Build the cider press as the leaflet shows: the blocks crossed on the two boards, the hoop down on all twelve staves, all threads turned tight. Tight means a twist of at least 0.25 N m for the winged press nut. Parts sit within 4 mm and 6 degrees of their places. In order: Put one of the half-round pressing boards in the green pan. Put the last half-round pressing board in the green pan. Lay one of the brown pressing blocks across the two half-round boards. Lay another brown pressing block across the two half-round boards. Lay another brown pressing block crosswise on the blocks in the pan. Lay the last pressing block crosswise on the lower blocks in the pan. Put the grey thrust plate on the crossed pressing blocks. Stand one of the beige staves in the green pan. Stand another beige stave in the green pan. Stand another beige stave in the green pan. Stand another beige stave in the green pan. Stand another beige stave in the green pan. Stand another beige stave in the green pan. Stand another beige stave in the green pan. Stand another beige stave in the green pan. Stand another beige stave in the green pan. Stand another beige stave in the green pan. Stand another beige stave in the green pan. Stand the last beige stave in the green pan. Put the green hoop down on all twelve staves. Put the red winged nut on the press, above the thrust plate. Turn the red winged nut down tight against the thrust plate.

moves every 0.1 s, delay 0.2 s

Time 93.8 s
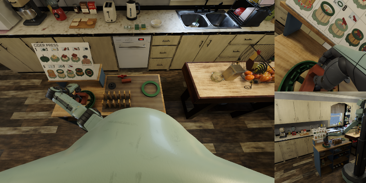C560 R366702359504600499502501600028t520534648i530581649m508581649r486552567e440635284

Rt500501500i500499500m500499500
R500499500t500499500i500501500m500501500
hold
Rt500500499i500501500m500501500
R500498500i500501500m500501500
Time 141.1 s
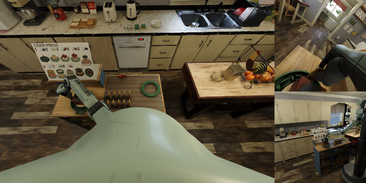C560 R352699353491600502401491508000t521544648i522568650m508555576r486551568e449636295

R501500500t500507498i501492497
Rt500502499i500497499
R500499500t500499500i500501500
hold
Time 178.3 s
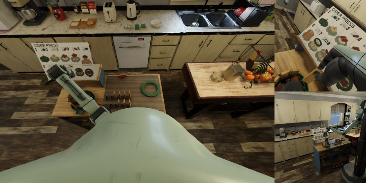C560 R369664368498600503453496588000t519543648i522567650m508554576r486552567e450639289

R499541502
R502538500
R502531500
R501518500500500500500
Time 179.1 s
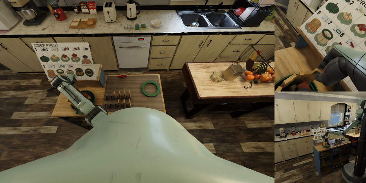C560 R363686370498600504460495592000t519543648i522567650m508554576r486552567e448638288

R501508501
R501513500
R500516500
R500517500
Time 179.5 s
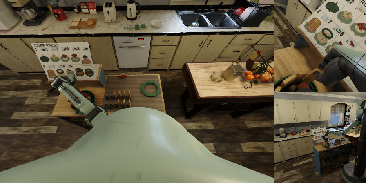C560 R363688370498600505461494592000t519543648i522567650m508554576r486552567e448639288

R500516500
R501510499
hold
hold
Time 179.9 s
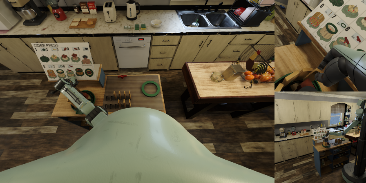C560 R363695370498600505461495592000t519543648i522567650m508554576r486552567e448639288

hold
R500500501500501500500t502508498i501492497
Rt500503499i500497499
R500499500t500499500i500501500
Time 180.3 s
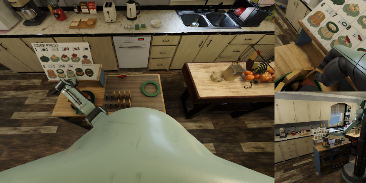C560 R363696370498600505461494592000t519543648i522567650m508554576r486552567e448639288

hold
Rt500499500i500501500
R500498500t500499500i500501500
R501488500500499500500t500497500i499503500
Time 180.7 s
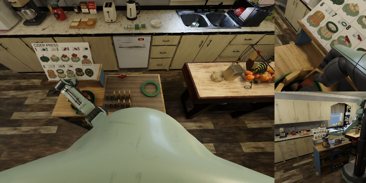C560 R363696370498600505462494592001t519541648i522568651m508554576r486552567e448639288

R505478499500498500500t500494500i499508500m500499503r500498503
R517477498500494500500m500500505r500497507
R531482497500489500500m500499509r500497508
R541489497500485500500t501500500m500499508r500498508
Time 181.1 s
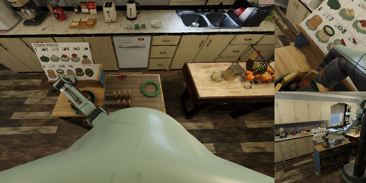C560 R365689370497600506459494591007t519537648i521573650m508553577r486551569e449640287

R545497496499483500500m500501505r500500505
R547502496499483499500m500500503r500500504
R547503496499482499500m500500503
R548503496499482500500m500500502
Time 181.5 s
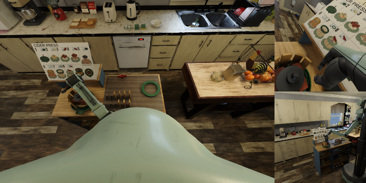C560 R382685368496600505440494580010t520536648i521577651m508553586r486548578e462649284

R548503496499482500500m500500502
R548503496499482499500m500500502
R548503496499483499500
R548503496499483500500
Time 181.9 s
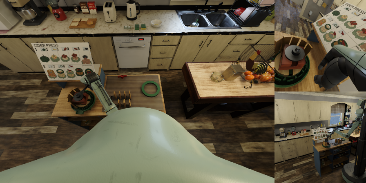C560 R403686366495600504421494561010t520536648i521577651m508553588r486548580e477655281

R548504496499482500500
R548503496499482499500
R548503496499482499500
R547503496499482499500
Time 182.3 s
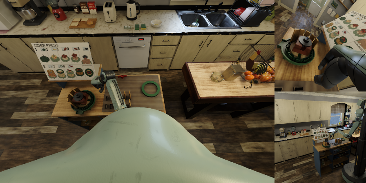C560 R424688364495600503408494538009t520536648i521577651m508552590r486548580e487658280

R547504496498483499500
R539506497498486499500
R529510498499489499500
R517509499499493499500
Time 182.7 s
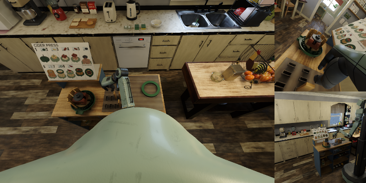C560 R444689362494600501401494513009t520536648i521577651m508552590r486548580e493658281

hold
hold
R499509500
R500518499
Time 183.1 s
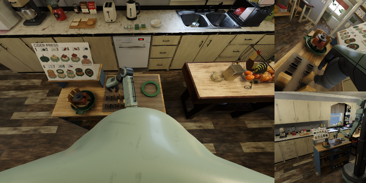C560 R450692361495600500400495505009t520536648i521577651m508552590r486548580e496658283

R500520499
R500517500
R500510500
hold
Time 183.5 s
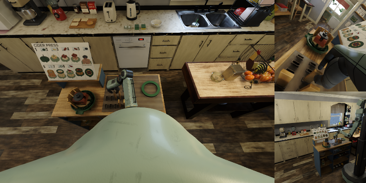C560 R449698361495600500400495505009t520536648i521577651m508552590r486548580e496658282

hold
Ri500497499
R500500500t500504500i501493499
R500501500
Ri500496500
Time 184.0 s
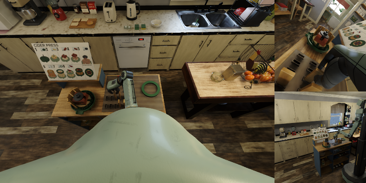C560 R449700361495600500400495505009t520536648i521576650m508552590r486548580e496658281

R500500500t499503500i500497500
Rt499503500i500497500
Rt499504500i500496500
R500497500t500504500i500496500
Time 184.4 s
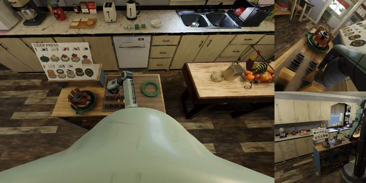C560 R450700361495600500400495505002t520540648i521570650m508552590r486548580e496658281

R499486500t500502499i500498499
R496475499500502500500t501506498i501494498m500500497r500500498
R487473495500508500500t502510496i502491496m500499496r500500496
R476478490500515500500
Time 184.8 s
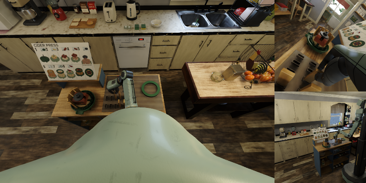C560 R449698361495600500400495505000t519542649i522568650m508553590r486548580e496658282

R471483488500518500500i501490497m500500496r500500496
R469486487500518500500t501509498m500500496r500500497
R469488488500518500500m500500496r500500497
R470488488500519501500m500500496r500501497
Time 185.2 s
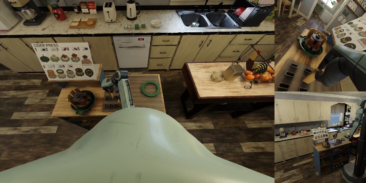C560 R440688358496600501403496524000t520543648i522567650m508552585r486548575e494660276

R470487488500519501500
R470487488501518500500m500500496r500501497
R469488488501518500500
R469488488500519501500m500501497r500501497
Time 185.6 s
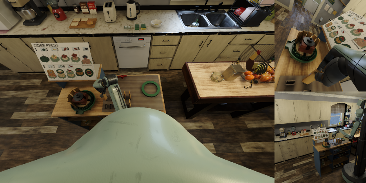C560 R427682353496600502414496551000t519543648i522567650m508552580r486549572e491661269

R469487488500519501500
R469487488500518500500
R469487488500518500500t502510497m500501499r500501499
R469487488501518500500
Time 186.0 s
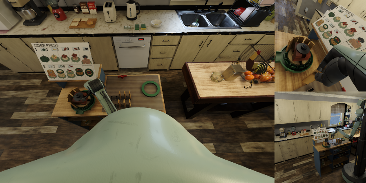C560 R413677348496600503432495573000t519543648i522567650m508553577r486550569e486661267

R469487487501518500500
R469488488500518500500
R470489488500519500500
R470490488500519500500
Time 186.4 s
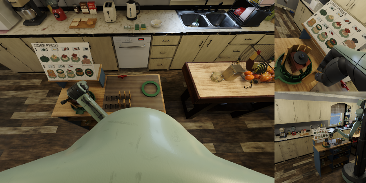C560 R400671342498600505454495589000t519543648i522567650m508554576r486551568e476659267

R469491488500518500500
R469492488500518500500
R469492488500518500500
R470494488500518500500
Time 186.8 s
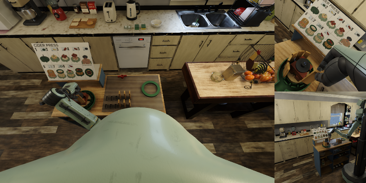C560 R386667337499600505482495598000t519543648i522567650m508554576r486551568e462654268

R476508491500514500500
R484524494500510500500
R493536497
R499540499
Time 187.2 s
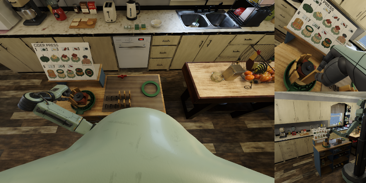C560 R374666332500600506507494600000t519543648i522567650m508554576r486551568e448647268

R501537500
R501530500
R500516500
hold
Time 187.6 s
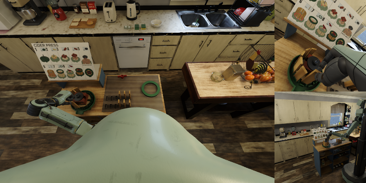C560 R372683331501600505512495599000t519543648i522567650m508554576r486551568e450648266

hold
hold
R501500500501500499500
R500500500502500497500
